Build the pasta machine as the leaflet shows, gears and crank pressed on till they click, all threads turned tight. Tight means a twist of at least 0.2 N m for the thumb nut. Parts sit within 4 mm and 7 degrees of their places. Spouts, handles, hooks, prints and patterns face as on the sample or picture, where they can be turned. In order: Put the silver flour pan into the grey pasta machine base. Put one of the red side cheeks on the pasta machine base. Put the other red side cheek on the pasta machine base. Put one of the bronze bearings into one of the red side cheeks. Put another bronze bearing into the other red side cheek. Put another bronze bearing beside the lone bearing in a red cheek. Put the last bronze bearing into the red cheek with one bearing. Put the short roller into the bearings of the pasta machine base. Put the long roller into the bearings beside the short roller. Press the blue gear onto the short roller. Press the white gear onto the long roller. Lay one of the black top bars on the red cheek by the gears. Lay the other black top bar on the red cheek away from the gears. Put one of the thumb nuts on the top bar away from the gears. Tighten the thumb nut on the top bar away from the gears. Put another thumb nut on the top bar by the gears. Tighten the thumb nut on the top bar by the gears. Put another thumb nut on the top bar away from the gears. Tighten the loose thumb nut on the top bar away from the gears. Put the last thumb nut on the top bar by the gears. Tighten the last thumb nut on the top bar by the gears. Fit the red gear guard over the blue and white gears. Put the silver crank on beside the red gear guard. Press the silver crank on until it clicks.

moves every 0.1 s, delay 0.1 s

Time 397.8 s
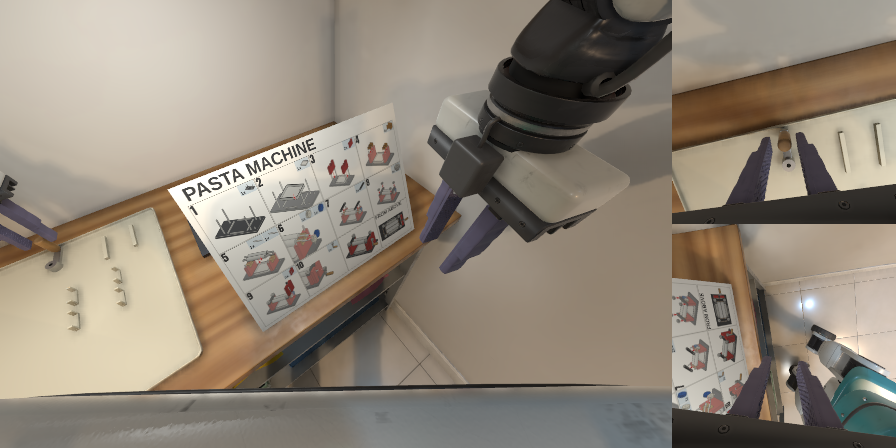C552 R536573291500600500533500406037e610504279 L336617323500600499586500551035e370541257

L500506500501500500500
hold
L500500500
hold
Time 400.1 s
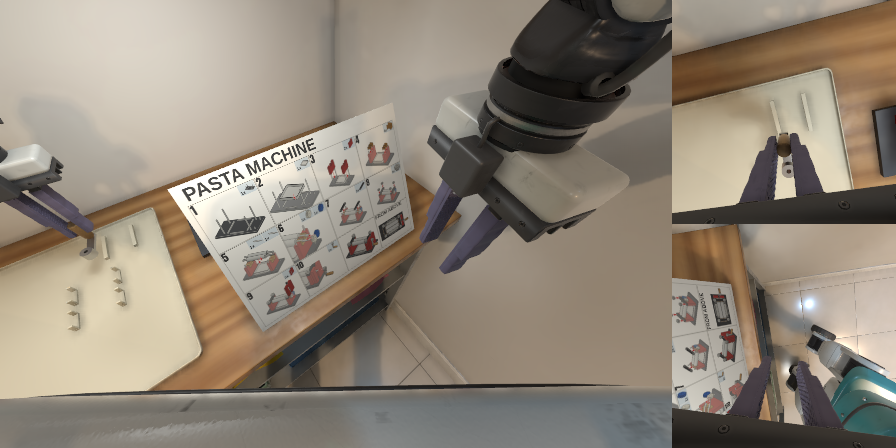C552 R536573291500600500533500406037e610504279 L371605323499600501586500551018e367539248

L555494500e504497513
L554495500e505499515
L550495500e506497516
L538496500
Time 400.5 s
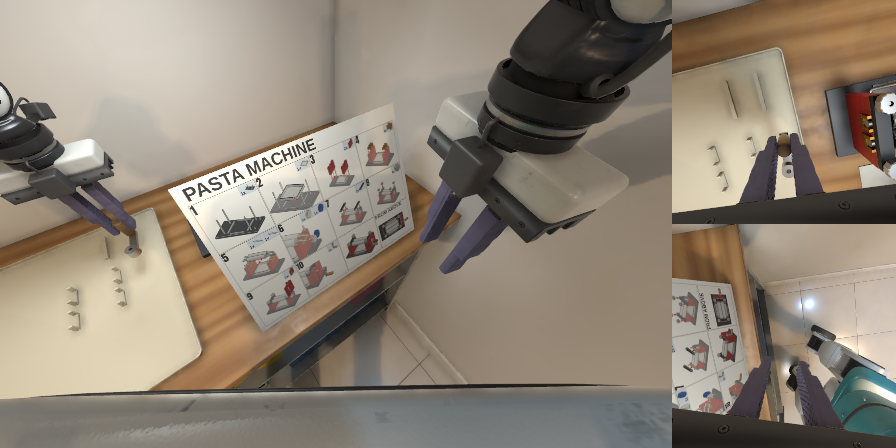C552 R536573291500600500533500406037e610504279 L392603323499600500586500551018e368537253

L525497500
L512499500
hold
hold
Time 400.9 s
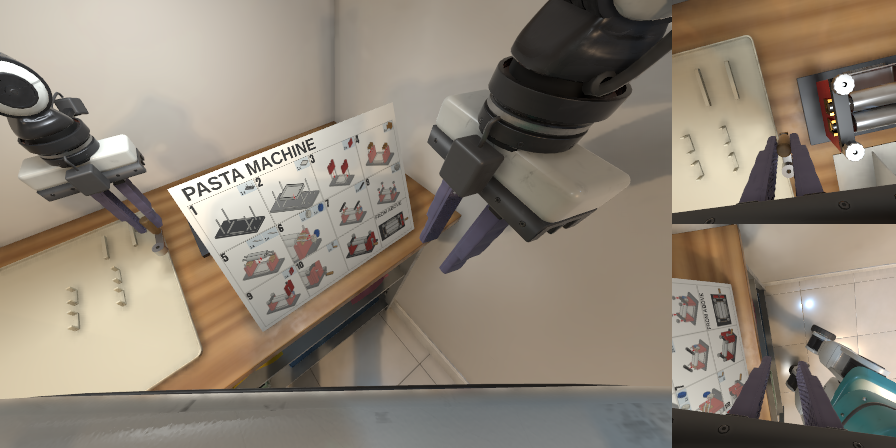C552 R536573291500600500533500406037e610504279 L407601323500600500586500551018e370536258

hold
hold
B500500504
B500500515
B500500530
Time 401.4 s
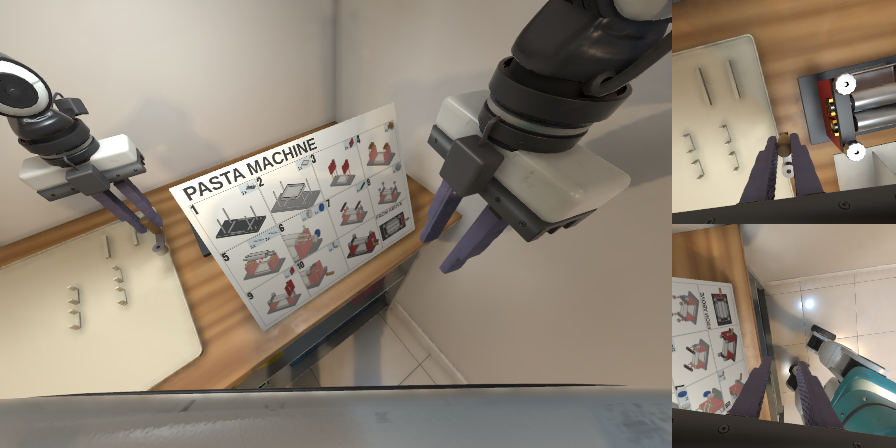C552 R536573291500600500533500406037e610504278 L407601323500600500586500551018e370536258

R499500500 L499500499 B500500545
B500500556
R499500500 L499500499 B500500564
B500500568
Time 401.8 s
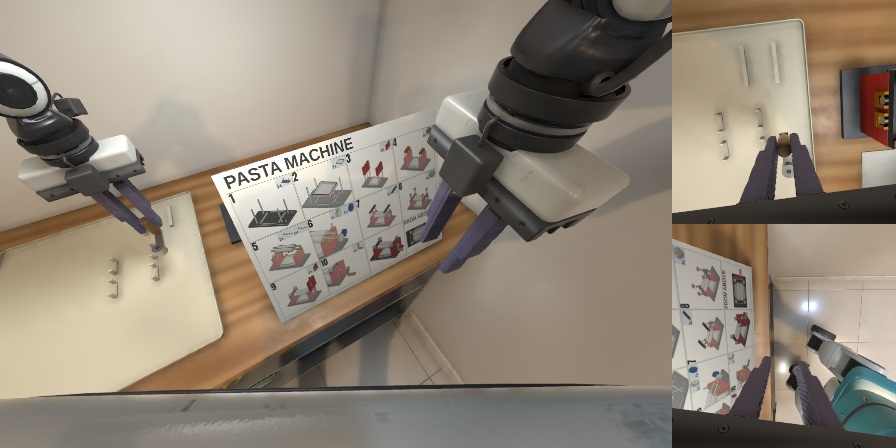C552 R535573291500600500533500406037e611504276 L407601323500600500586500551018e371536261

B500500568
B500500564
B500500556
B500500544
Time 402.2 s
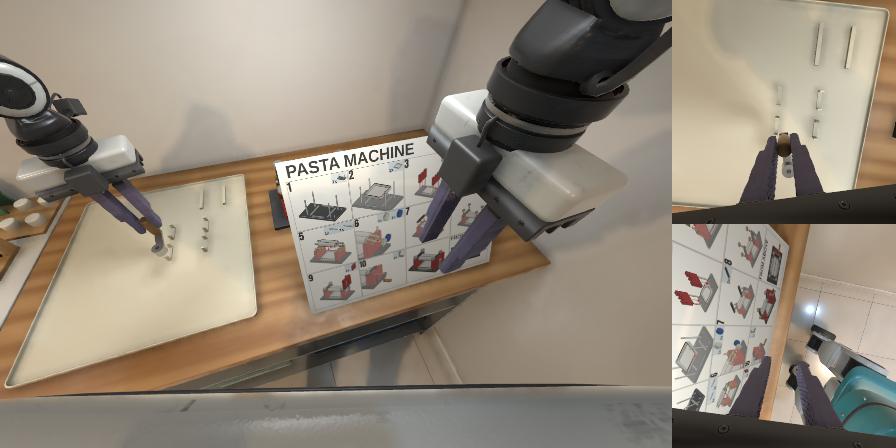C552 R535573291500600500533500406037e610504279 L407601323500600500586500551018e370536257

B500500530
B500500515
R501500500 L501499501
hold
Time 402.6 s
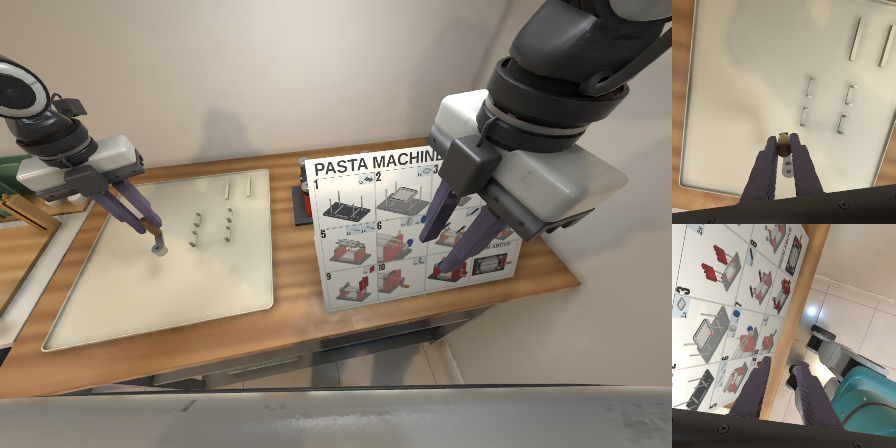C552 R535573291500600500533500406037e610504279 L407601323500600500586499551018e370536257

hold
L500500500
hold
hold
R500493501500500500505 L507497503501498498500
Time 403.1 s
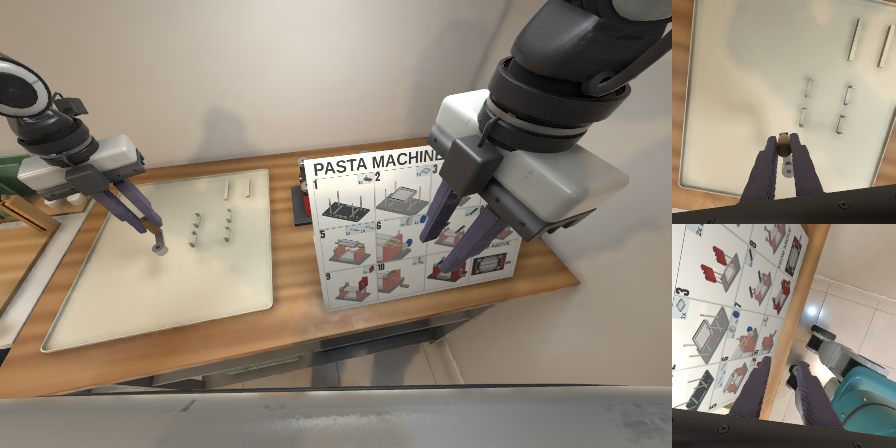C552 R536573291500600500533500406037e610504279 L407601323500600500586500551018e370536258

R499485504501500502500 L516493507502496496500
R496481515503499507500 L529487513503493493500
R492481526504499512500 L540483518504489490500
R490485533505499515500 L546480522505488489500
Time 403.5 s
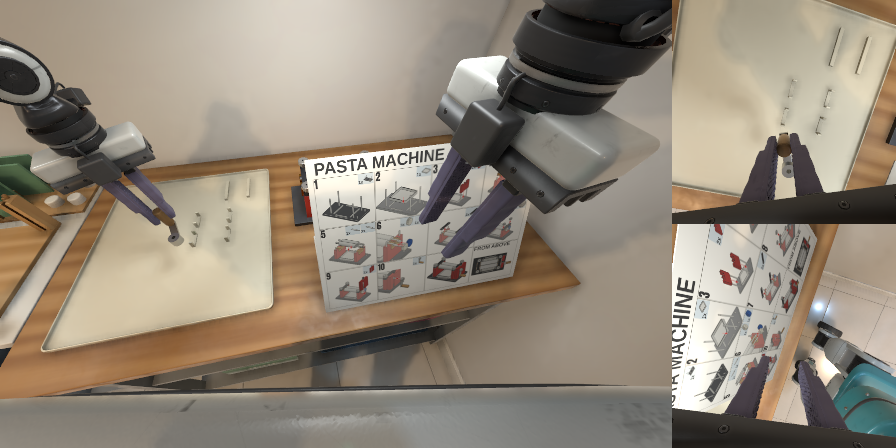C552 R534566296493600503534505406042e611504277 L417597327508600504581491558018e371536260

R489488536506499516500 L547480522505488488500
R489489537506499516500 L547479522506487488500e510494516
R489489537506498516500 L547479522506487488500e510493515
R489489537507498517500 L547478522506487488500
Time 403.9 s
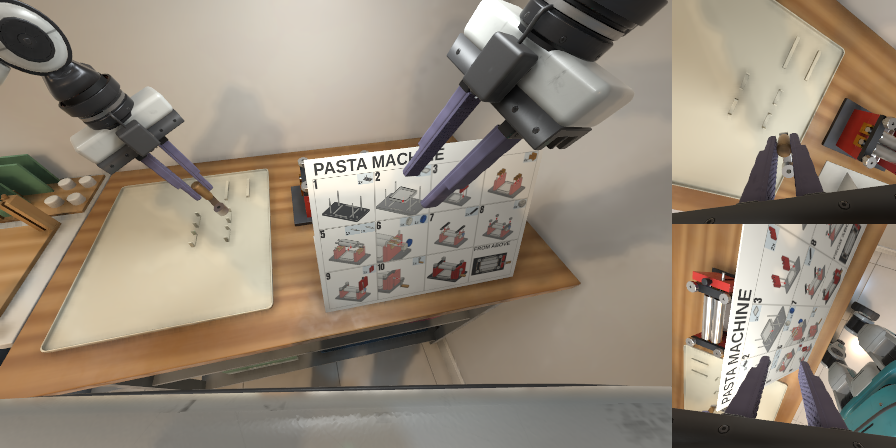C552 R530561309472596509533519407042e617511275 L435589336521597513567476570018e375534267

R489489537507499517500 L547478523506487488500
R489488537506499517500 L547478523506488488500
R489487536506499517500 L546479523505488487500
R490488536506499517500e504514501 L545479523505487487500
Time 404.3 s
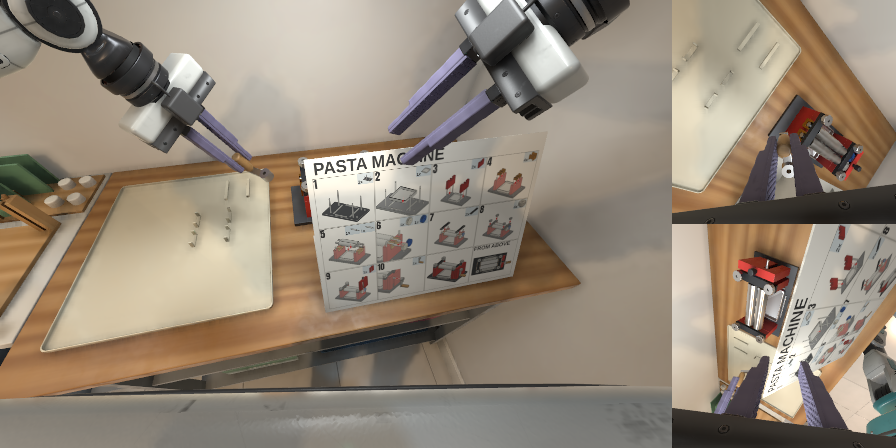C552 R524556328446582517527537411042e621518275 L458578347535589529544457579018e381532275

R490487536507499517500e502512502 L545478522506487488500
R490487536507499517500 L546477522506487488500
R490486536506499517500 L545477522506487488500e521491518
R490486536506499517500 L543478523506488488500
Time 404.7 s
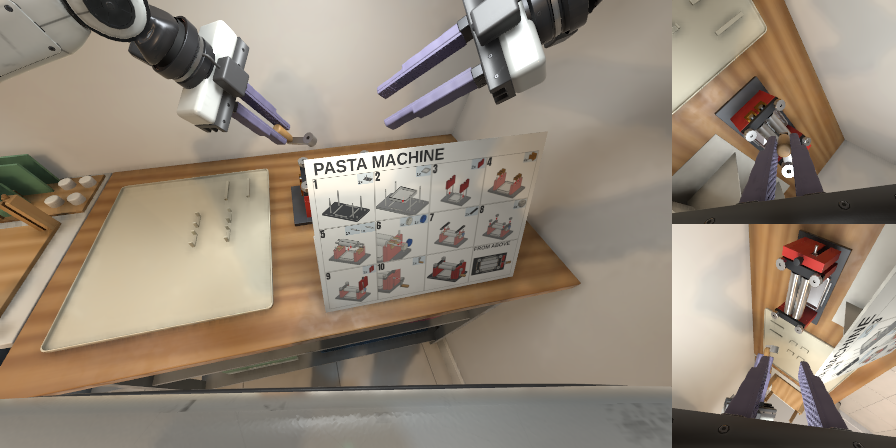C552 R520551342429567522519549415042e621524277 L476570356543580541522446582018e388531283

R491488535506499516500 L540480521506489489500
R492500532506499515500 L531485515504491492500
R494511527505499513500 L519490510502494495500
R496516516503500508500 L508495505501497497500
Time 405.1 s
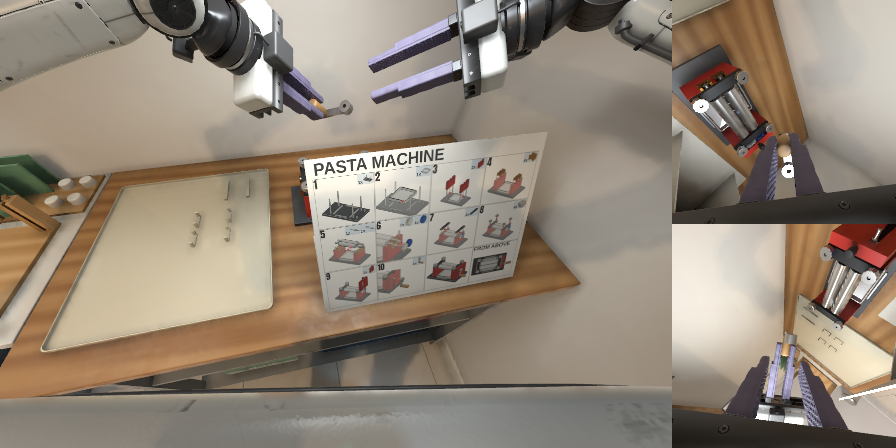C552 R516548358414543525507560420042e618533282 L494561365546570555499438579018e398528290

R498516505 L502498501
R499510499
hold
R500500500500500500500
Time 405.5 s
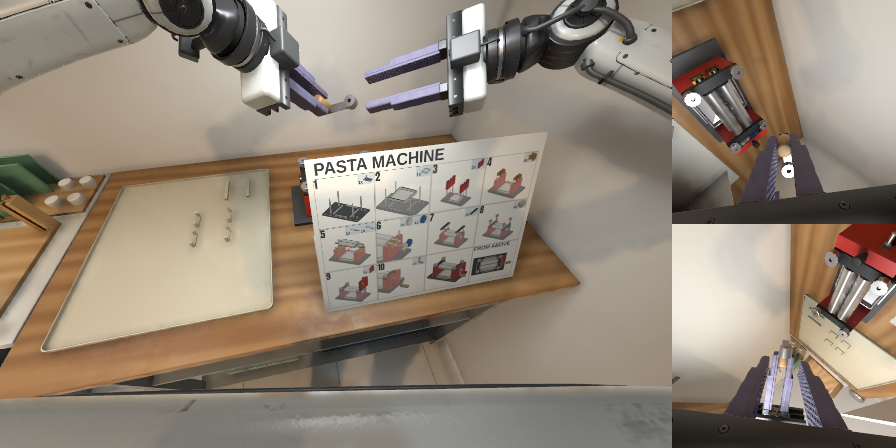C552 R516553361412539526504562422042e618539283 L495560366546568556496438578018e400528291

hold
R499500500
R495502501
R490504502 L500500500
R487506504
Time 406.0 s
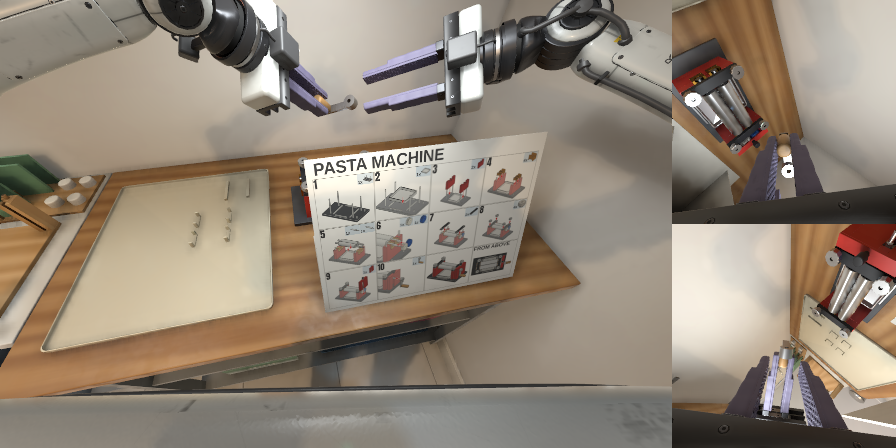C552 R515554361412539526504562422042e617540283 L495560366546568556496438578018e399528291

R486506505
R485506504501500500500
R486506504
R488505504
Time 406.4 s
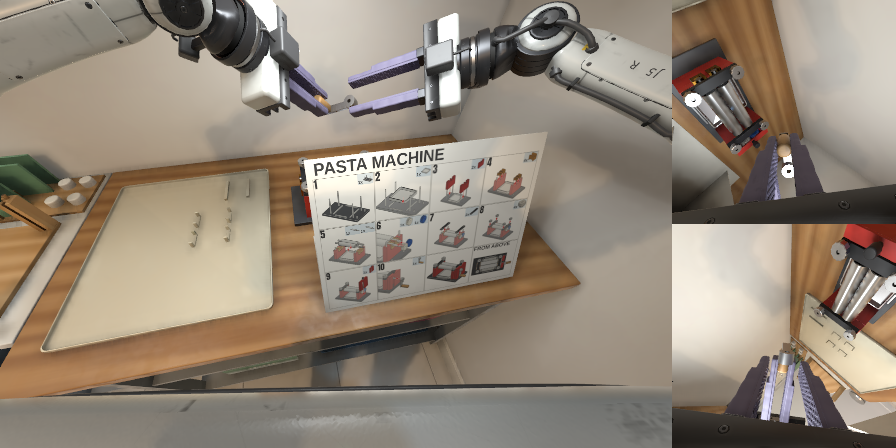C552 R508557363412538526504562422042e614540287 L495561366546568556496438578018e399528291

R491504503
R495502501
hold
hold
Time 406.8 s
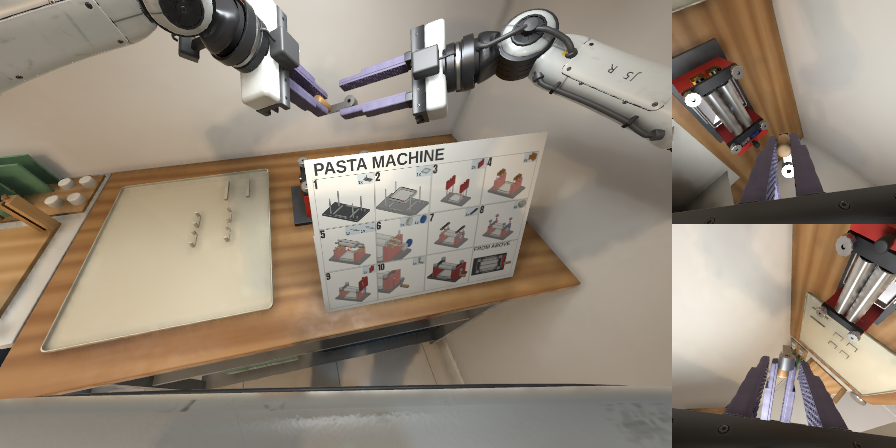C552 R504558364412538526504562422042e611541289 L495561366546568556496438578018e399528291

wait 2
R500500500500500500460
R500500500500500500460
R500500500500500500460
hold
R500500500500500500475
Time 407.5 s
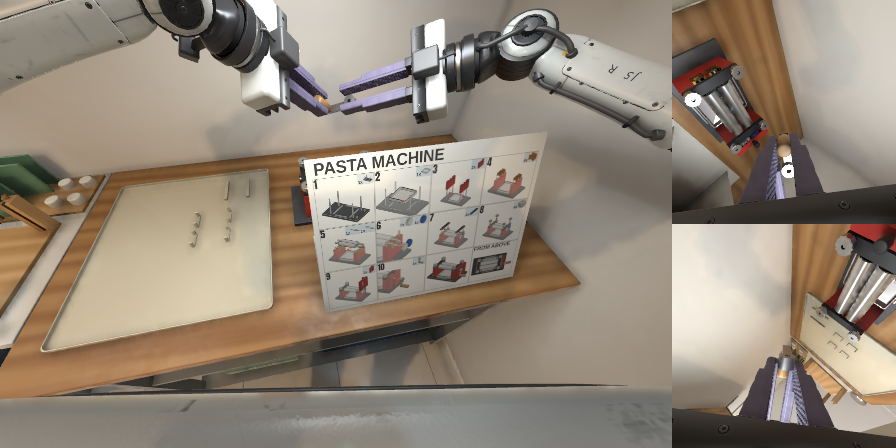C552 R504558364412539526504562422021e611541289 L495560366546568556496438578018e399528291

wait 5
L500500499500501500513
hold
hold
hold
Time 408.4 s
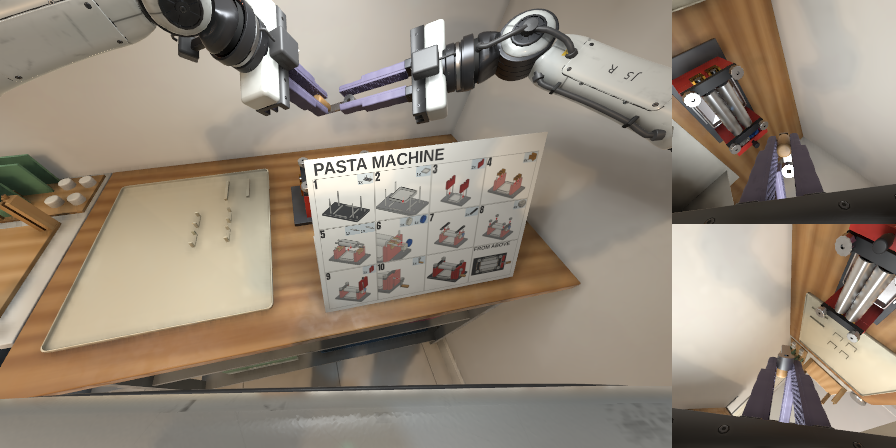C552 R504558364412539527504562422021e611541289 L495560366547568556496438578018e399528291

hold
hold
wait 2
R504506505 L497495496
R508512509501499500500 L492491491
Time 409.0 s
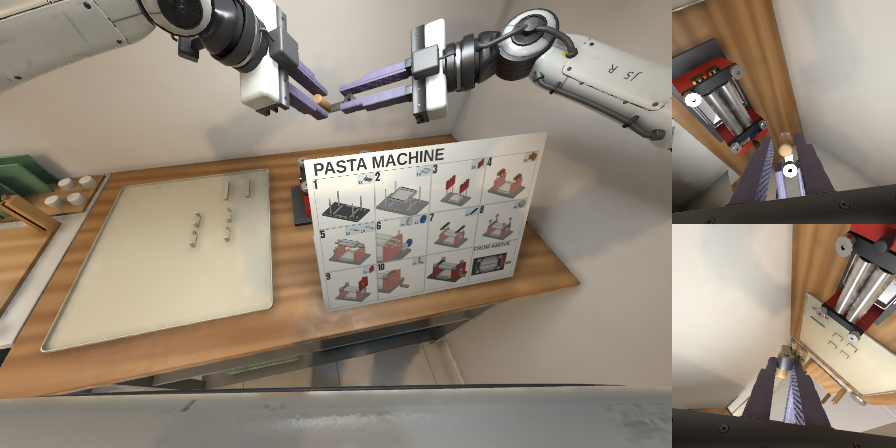C552 R504558364412539527504563422021e611541289 L495560366547568556497438578031e399528291

R511513509505496497500 L486495487497500497500
R511512506508492493500 L481505485493500494469
R508509503510489491500 L482523489489500491500e481515487
R507507501512489490500 L486537495487501490500e485523490
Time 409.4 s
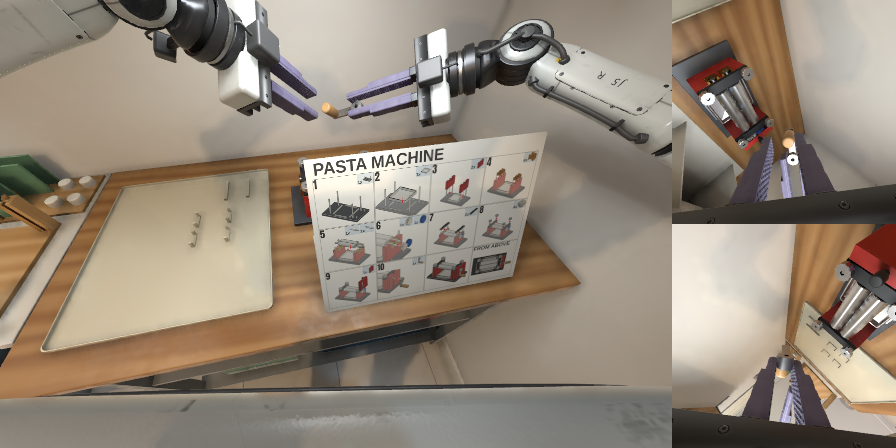C552 R509563368412541523512567427021e610544290 L489559360550569553494442581031e393529287

R507506500512489490500 L487544499486501489500e487528491
R507505500512489490500 L488544499486500488500e490526492
R507504500512489490500 L487544498486500489500
R507505499511489490500 L487544498486501489500
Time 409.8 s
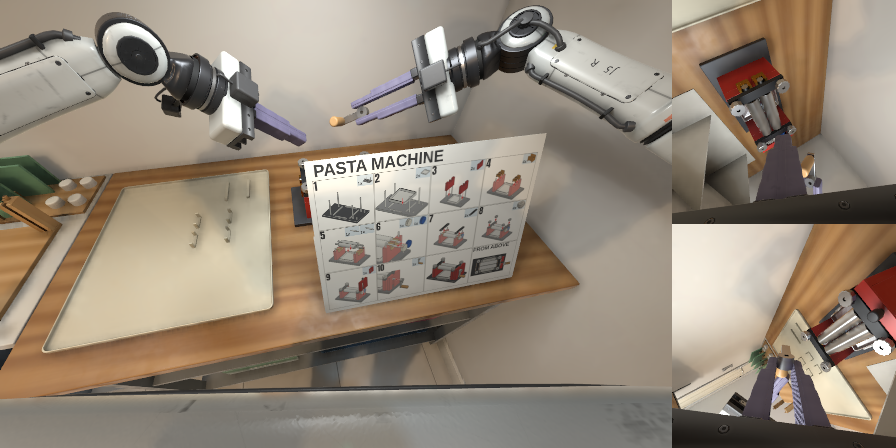C552 R511567368415550517532575441021e606543292 L484575359560569540487459590000e387541282

R507504500511488491500 L488542499487501489500
R507506500511488491500 L487543499487500489500
R507505500512489490500 L488543499486500489500
R508505500512489490500 L489544499487500490500
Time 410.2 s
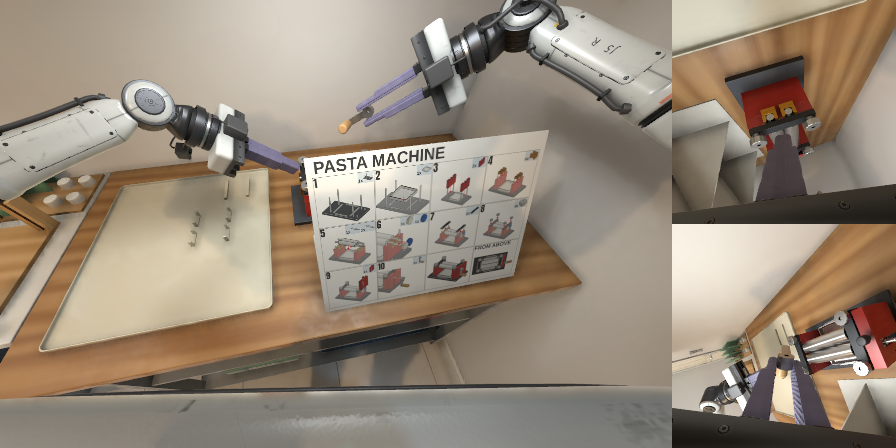C552 R515568368421560511554577465021e603539295 L478595358574564524482484597000e386552280

R508505500511489490500 L493544499492500493500
R508506500511489490500 L499542500496500497500
R508505500512489491500 L507527501499500499500
R508504501512489491500 L511511502e508503505
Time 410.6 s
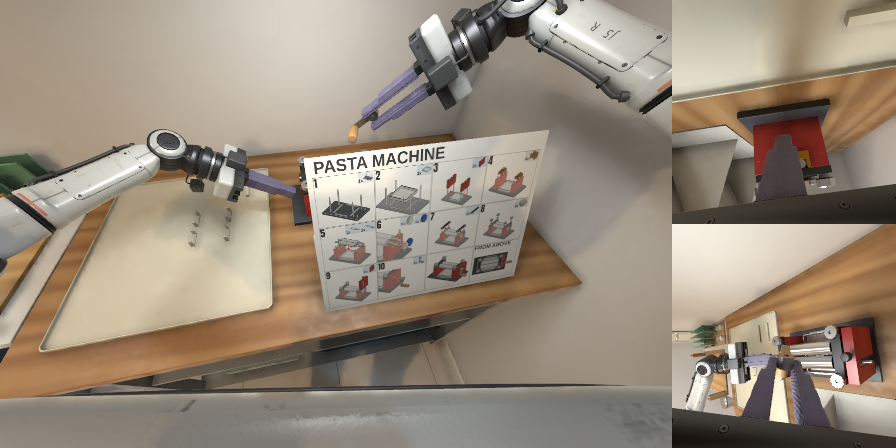C552 R518570368428569510568572486021e601537296 L475612358580558515482500598000e391564280

R508505500511489490500 L508503502
R507505501511488490500
R507505501511488490500
R508504501511488491500
